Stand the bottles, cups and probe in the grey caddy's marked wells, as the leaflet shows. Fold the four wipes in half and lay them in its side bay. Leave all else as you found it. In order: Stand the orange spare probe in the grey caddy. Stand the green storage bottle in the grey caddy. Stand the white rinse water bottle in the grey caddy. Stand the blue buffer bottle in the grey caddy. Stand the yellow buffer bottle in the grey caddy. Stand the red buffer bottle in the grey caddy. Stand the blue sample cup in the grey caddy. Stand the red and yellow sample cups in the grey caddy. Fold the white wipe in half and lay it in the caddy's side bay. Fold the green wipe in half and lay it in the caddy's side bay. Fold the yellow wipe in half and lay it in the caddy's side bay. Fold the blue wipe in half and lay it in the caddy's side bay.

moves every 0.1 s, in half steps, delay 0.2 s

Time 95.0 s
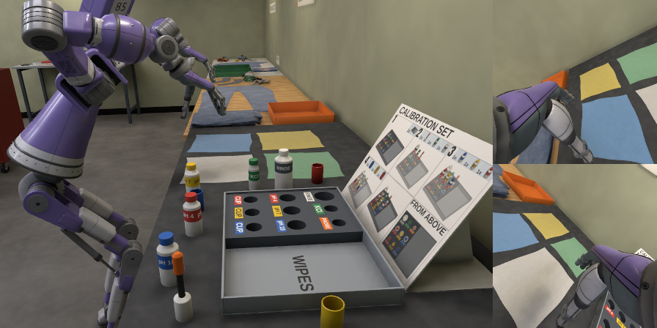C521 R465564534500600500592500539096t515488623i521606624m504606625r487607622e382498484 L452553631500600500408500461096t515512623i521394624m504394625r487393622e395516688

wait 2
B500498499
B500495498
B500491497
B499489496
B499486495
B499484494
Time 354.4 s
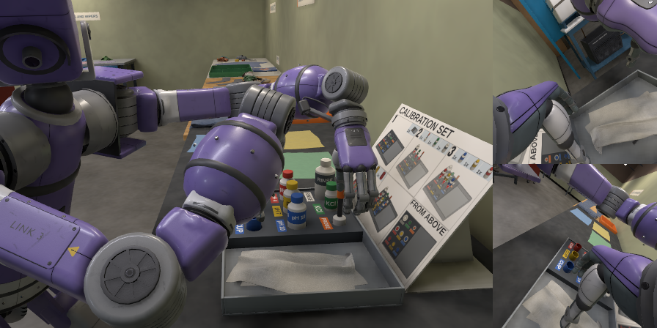C521 R502579410500600500496500600076t509489623i521580625m504580625r488581621e470565333 L545580408500600501496499600075t509515621i521428625m504423626r487427622e498546484

L500500500t500503499i500484500m500512499r500504500
Lt499508496i499486501m500517495
Li499488501m501517494
Li500494501m501516493
Li500494500m501515491
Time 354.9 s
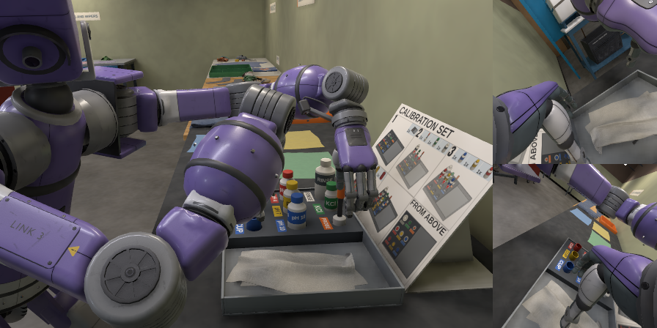C521 R502579410500600500496500600076t509489623i521580625m504580625r488581621e470565333 L545580408500600501496499600079t508520619i520414626m504437623r487430622e498546484

Lt500500501i500494500m501514491
Li500494500m500513490
Lt500501500i500495500m500512489
Li500494499m499511488
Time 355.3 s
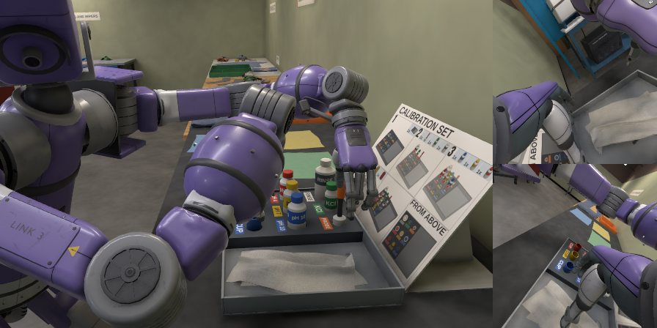C521 R502579410500600500496500600076t509489623i521580625m504580625r488581621e470565333 L545580408500600501496499600075t508521619i521406627m506455613r487431622e498546484

Li500493499m501510488
Li500493498m501507489
Li500495498m501504491
Lm500501493
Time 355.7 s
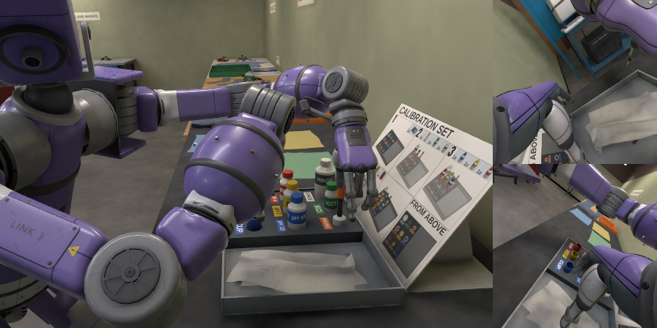C521 R502579410500600500496500600076t509489623i521580625m504580625r488581621e470565333 L545580408500600501496499600074t508522618i521397625m505469598r487431622e498546484

R497506500502500499500 L500506500m500500495
R496514501504500499500 L500516497500500503500m500499495
R490530500506500501500 L500532493501498504500m500499495
R486540501507498500500 L499544488499498506500m500499495
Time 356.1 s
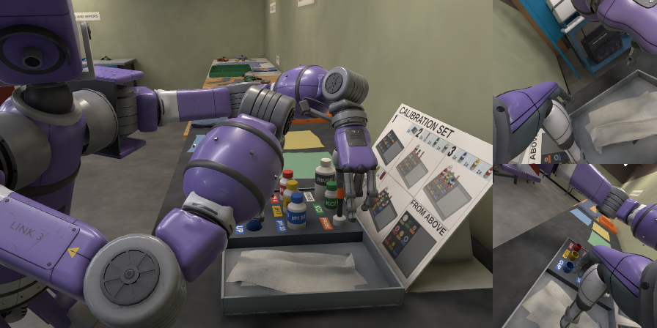C521 R502580410500600501496499600076t509489623i521580625m504580625r488581621e470566333 L545580408500600501496499600073t508523618i521398625m505471588r487431622e498546484

R483548500510498500500 L501550487499498506500m500498495
R483550500510500500500 L502552489499498506500m500498495
R483552500510500500500 L502552489500498507500m500498495
R483550500510500500500 L501554487500498507500m500498495
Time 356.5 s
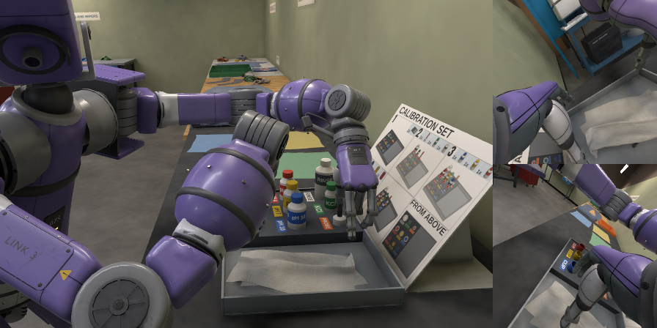C521 R499588411500600507495493600076t509489623i521580625m504580625r488581621e466573330 L545589406496600500495499600074t508523618i521398625m505469582r487431622e499550483

R483550500512500499500 L499554488500498507500m500498496e502516489
R486548501510500500500 L500550490499498506500m500497496
R488540501508500501500 L500542490498498504500m500497496
R493530500506500501500 L500534493500498503500
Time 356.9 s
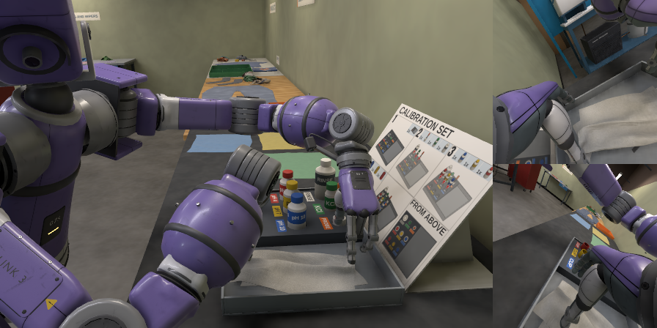C521 R496598411500599514496486599076t509489623i521580625m504580625r488581621e460582327 L545600404491600500493499600076t508523618i521398625m505467575r487431622e499554480

R496524498 L500526497
R497524500 L500524500
R498522501 L500522500
R500522500 L500522500
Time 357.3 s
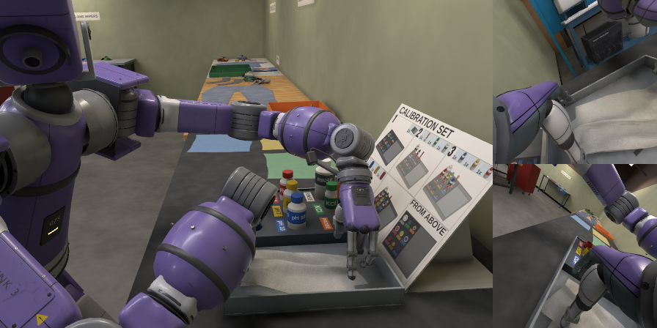C521 R494604411500598517496483598076t509489623i521580625m504580625r488581621e455587326 L545606402489599500492499600077t508523618i521398625m505464572r487431622e500557478

R500522500 L499524498
R500522500e495504496 L499522498
R500518500 L500518500
R500514500 L501514502
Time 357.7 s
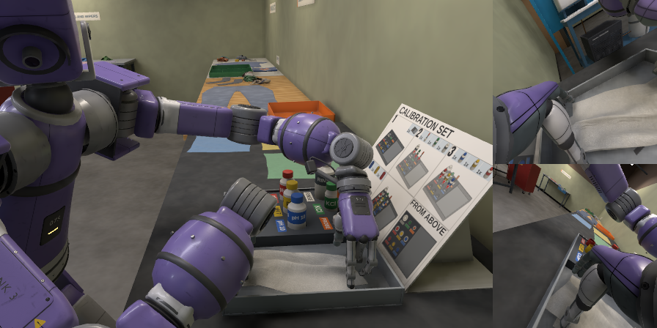C521 R494609411500598517496483598076t509489623i521580625m504580625r488581621e454589326 L545611402489599500492499600077t508523618i521398625m505464572r487431622e499560478

R500510500 L500512500
R500508500 L500508500
R500506500 L500506500
R500506500 L500504500
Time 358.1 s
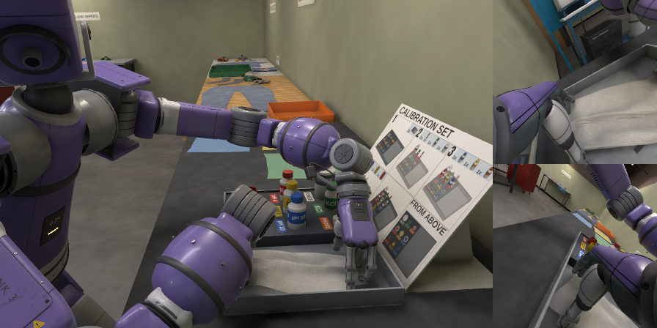C521 R494612411500598517496483598076t509489623i521580625m504580625r488581621e453589326 L545614402489599500492499600077t508523618i521398625m505464572r487431622e499561478

L500504500
L500504500
R500502500
hold
hold
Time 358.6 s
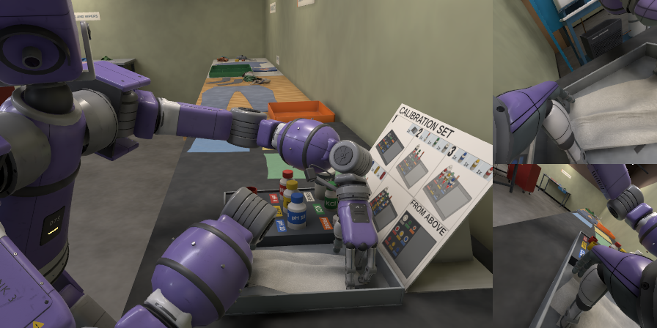C521 R494613411500598517496483598076t509489623i521580625m504580625r488581621e453590326 L545615402489599500492499600077t508523618i521398625m505464572r487431621e499562477

hold
Lr500486500
Lr501482502
Lr500482502
Lr500482500
Lr500482499
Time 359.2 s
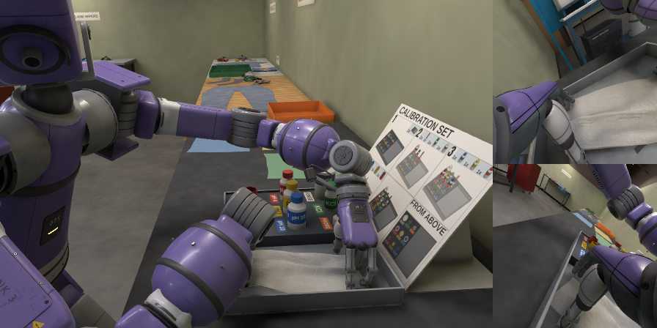C521 R494613411500599517496483598076t509489623i521580625m504580625r488581621e453590326 L545615402489599500492500600077t508523618i521398625m505464572r488422622e499562478

Lr500482498
Lr499492498
Lr499502500
Lr500507500
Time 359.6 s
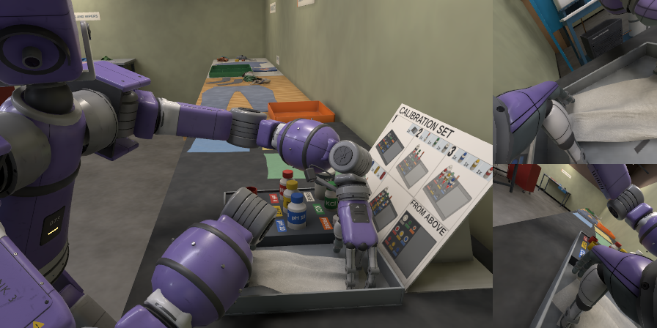C521 R494613411500599517496483598076t509489623i521580625m504580625r488581621e453590326 L545615402489599499492500600078t508523618i520398625m505464572r488398621e499562478

Lr500506501
hold
hold
L501502502501500494500
L501502502501500487500
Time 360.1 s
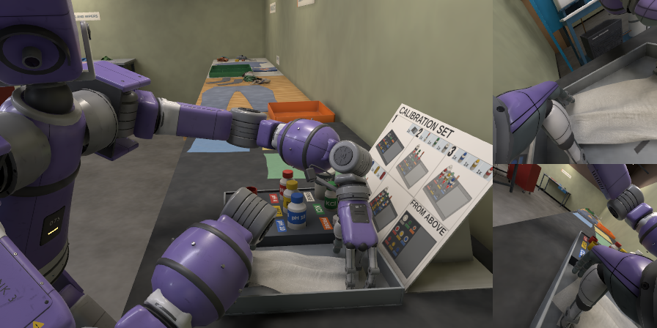C521 R494613411500599517496483598076t509489623i521580625m504580625r488581621e453590326 L545615402489599499492500600077t508523618i520398625m505464572r488403621e499562478

L500502500502500479500
L500500500501500477500
L504500499501500484500
L510502500
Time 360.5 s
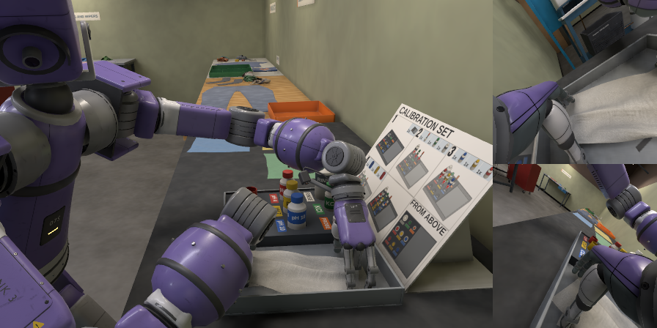C521 R494613411500599517496483598076t509489623i521580625m504580625r488581621e453590326 L546615402500600500492500600078t508524617i521397625m505464572r487404622e498562480

L512502499
L512502499
L512502499
L512502499
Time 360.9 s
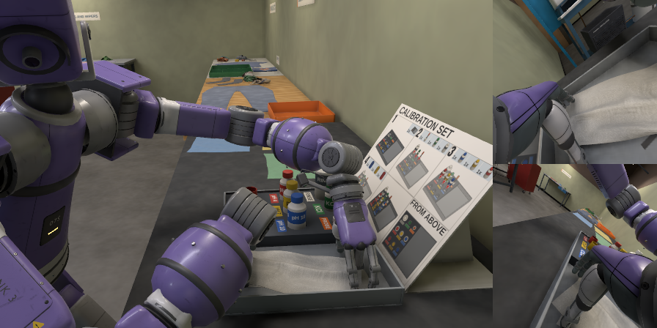C521 R494613411500599517496483598076t509489623i521580625m504580625r488581621e453590326 L547615402504600500493500600078t508524617i521397625m505464572r487404622e497561481

L512502499
L513502501i500497499e506492491
L511502502
L511502502
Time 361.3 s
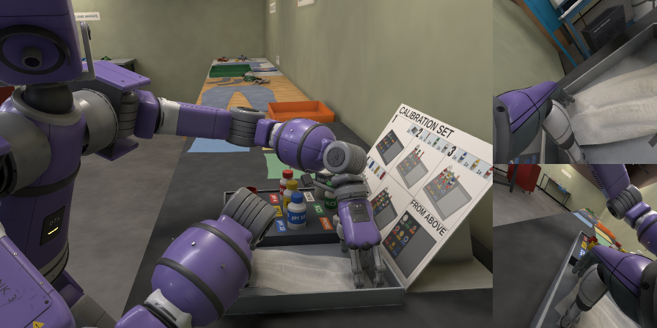C521 R494613411500599517496483598076t508489623i521580625m504580625r488581621e453590326 L549615402504600500493501600078t508524617i521397625m505464572r487404622e498562480

L509502498
L509500498
hold
L504500499
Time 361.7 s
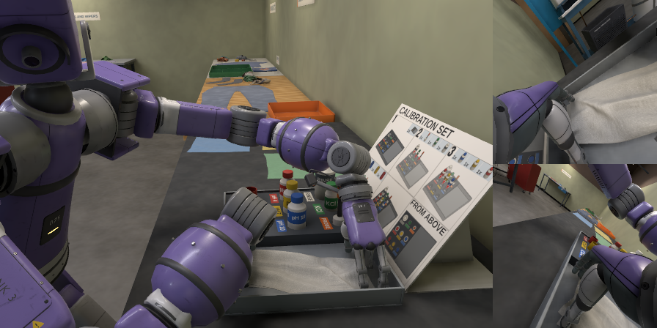C521 R494613411500599517496483598076t508489623i521580625m504580625r488581621e453590326 L552615402504600500493500600079t508524617i521395624m505464572r487404622e499561478

hold
hold
hold
R500494500 L501494502
R500486500 L500484503
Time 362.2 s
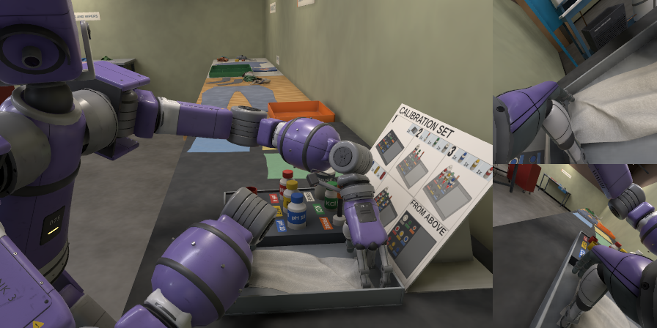C521 R494613411500599517496483598076t508489623i521580625m504580625r488581621e453590326 L552615402504600500492500600079t508524617i521395624m505464572r487404622e499561477

R500476500 L500474503
R500470500 L500470503
R500468500 L500468503
R502468499 L499468506
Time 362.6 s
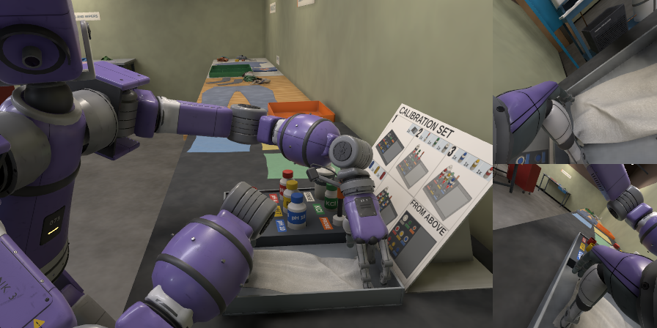C521 R494610411500599517496483598076t509489623i521580625m504580625r488581621e453589326 L552612403504600500492500600079t508524617i521395625m505464572r487404622e499560478

R503468500 L498466507
R504466499497500500500 L495464506
R509458498494500499500 L490456507500502503500
R513450498493500500500 L487446509
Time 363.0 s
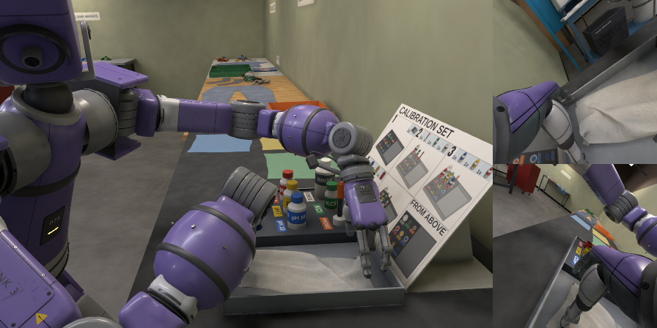C521 R495603411500599517496483598076t509489623i521580625m504580625r488581621e456586326 L552605404504600500492500600079t508524617i521395625m505464572r487404622e499557479

R518442497490500500500 L485438513501502504500
R519436496488500501500 L483434515e497466517
R518434497488500501500 L482434513500502503500
R518438497488500501500 L482434513500504503500
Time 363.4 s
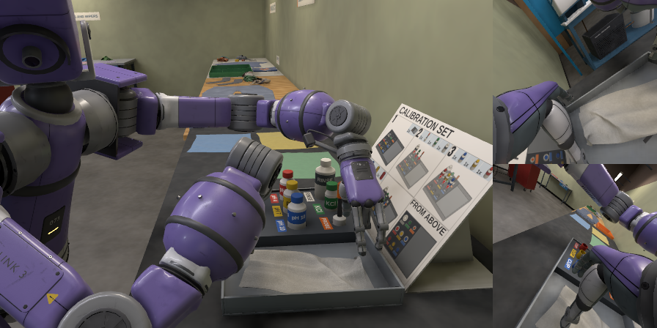C521 R498592410500599511496489599076t509489623i521580625m504580625r488581621e461579327 L549593406502600500494500600079t508524617i521395625m505464572r487404622e499553482

R518440497489500498500 L482436513
R516446495490500500500 L486442511501502504500
R510462497493502500500 L492460509
R507478500 L495478504
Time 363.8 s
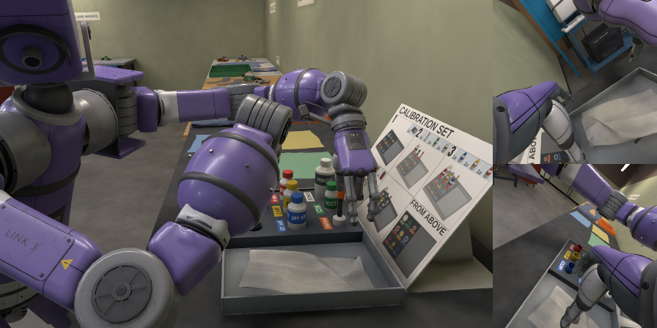C521 R501580409500600503495497600076t509489623i521580625m504580625r488581621e468569331 L545580408501600500495500600079t508524617i521395625m505464572r487404622e498547485

R504490499499500498500 L497490502
L498494501
R500498500
L500498500
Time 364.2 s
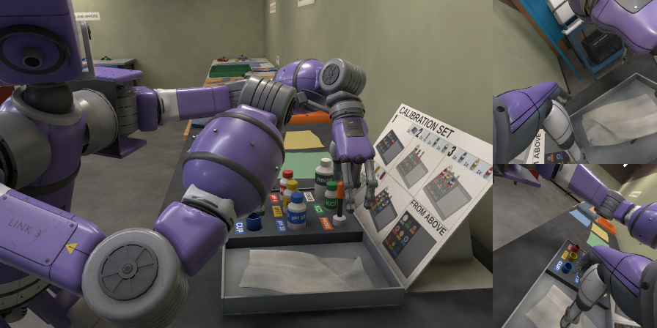C521 R502576409500600501496499600076t509489623i521580625m504580625r488581621e470564332 L544576409500600500496500600079t508524617i521395625m505464572r487404622e498545485

hold
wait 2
B500501500
B499502500
R500500500498500501500 B498505500
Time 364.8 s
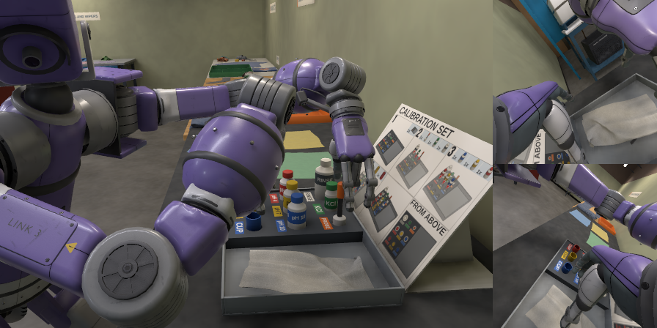C521 R502575409500600501496499600076t509489623i521580625m504580625r488581621e470563332 L544575409500600500496500600079t508524617i521395625m505464572r487404622e498545485

B497508500
B497510500
B496513500
B495515500
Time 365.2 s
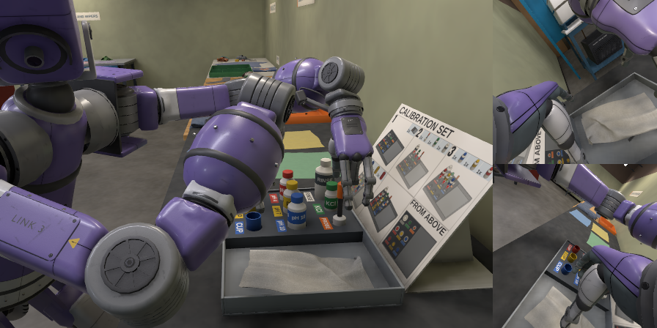C521 R502575411500600500496500600076t509489623i521580625m504580625r488581621e470563334 L544575412500600500496500600079t508524617i521395625m505464572r487404622e498545487

B494518500
B493520500
B492523500
B491525500
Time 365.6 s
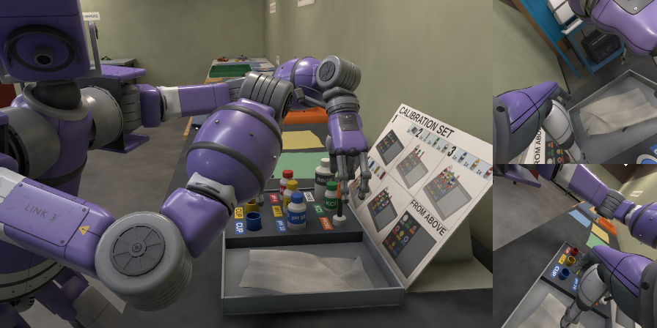C521 R502575418500600500496500600076t509489623i521580625m504580625r488581621e470563341 L544575419500600500496500600079t508524617i521395625m505464572r487404622e498545494

B491527500
B491529501
B490531501
B489533500
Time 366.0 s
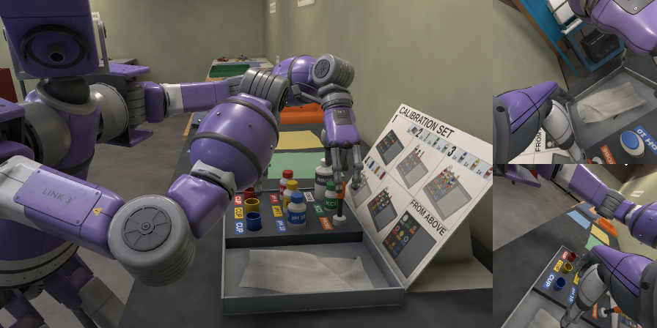C521 R502575429500600500496500600076t509489623i521580625m504580625r488581621e470563351 L544575430500600500496500600079t508524617i521395625m505464572r487404622e497545504

B488534500
B488536500
B488537500
B487539500
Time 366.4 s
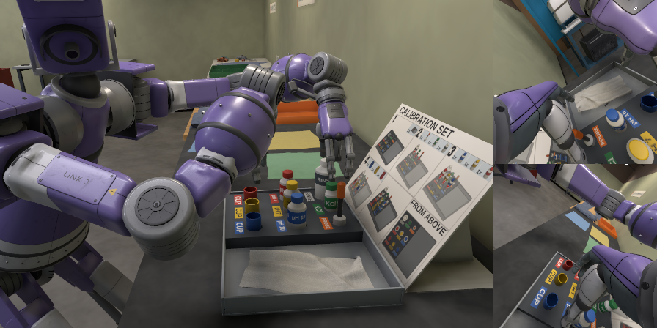C521 R502575444500600500496500600076t509489623i521580625m504580625r488581621e470563365 L544575444500600500495500600079t508524617i521395625m505464572r487404622e497545518

B487540500
B486540500
B486541500
B486542501
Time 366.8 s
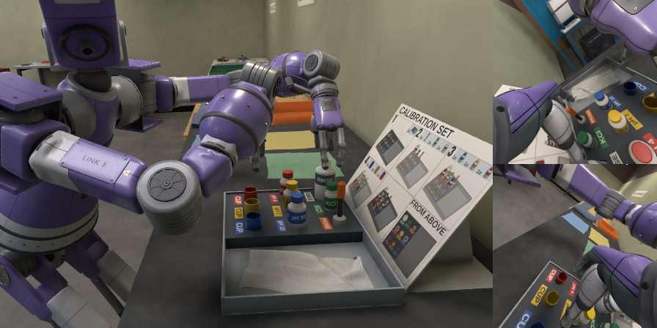C521 R502575461500600500496500600076t509489623i521580625m504580625r488581621e470563382 L543575461500600500495500600079t508524617i521395625m505464572r487404622e497545535

B486543501
B486542500
B485543500
R500500500 B485543500
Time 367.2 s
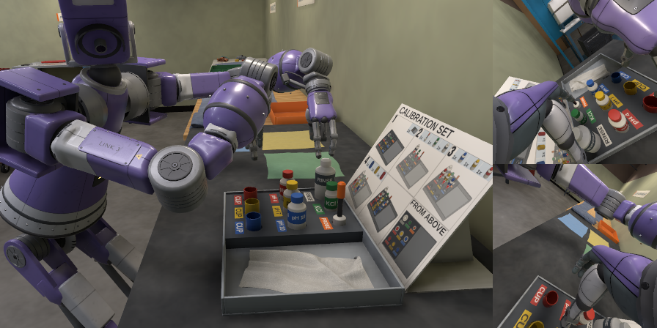C521 R501575479500600500496500600076t509489623i521580625m504580625r488581621e470563400 L543575480500600500495500600079t508524617i521395625m505464572r487404622e497545553

B486542500
B486543500
B486542500
B486541501
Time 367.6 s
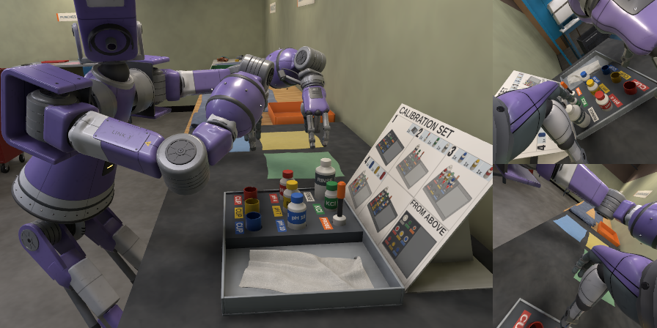C521 R501575497500600500496500600076t509489623i521580625m504580625r488581621e469563418 L543575498500600500495500600079t508524617i521395625m505464572r487404622e496545571

B487540500
B487540500
B487538500
B488536501
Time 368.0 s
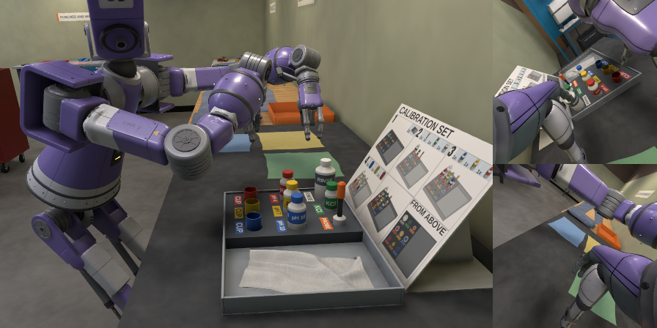C521 R501575513500600500496500600076t509489623i521580625m504580625r488581621e469563436 L542575513500600500495500600079t508524617i521395625m505464572r487404622e496545589

B488535500
B489534500
B489532500
B490530500
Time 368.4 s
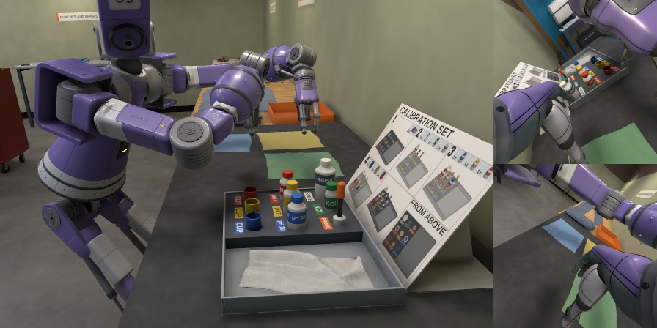C521 R500575530500600500496500600076t509489623i521580625m504580625r488581621e469563452 L542575531500600500495500600079t508524617i521395625m505464572r487404622e495545605

B491527500
B492525500
B492523501
B493521500
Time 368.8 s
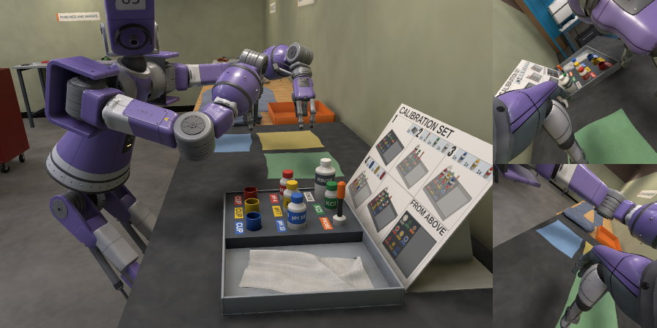C521 R500575543500600500496500600076t509489623i521580625m504580625r488581621e468563465 L542575544500600500495500600079t508524617i521395625m505464572r487404622e495545618

B493519500
B494516500
B495514500
B497511500
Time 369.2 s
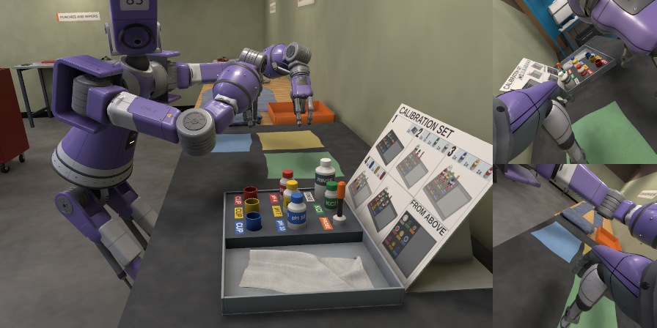C521 R500575552500600500496500600076t509489623i521580625m504580625r488581621e468563475 L542575553500600500495500600079t508524617i521395625m505464572r487404622e495545628

B498509500
B498506500
hold
hold
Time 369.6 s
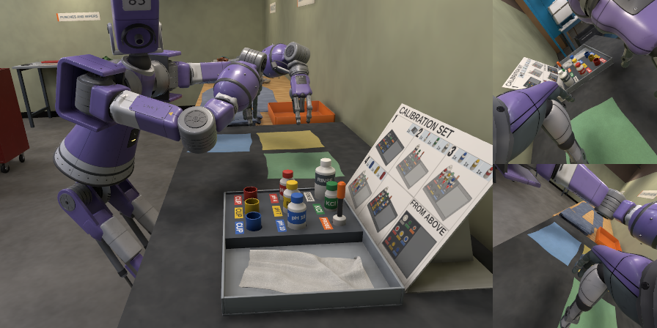C521 R500575557500600500495500600076t509489623i521580625m504580625r488581621e468563480 L542575557500600500495500600079t508524617i521395625m505464572r487404622e495545633

hold
hold
hold
hold
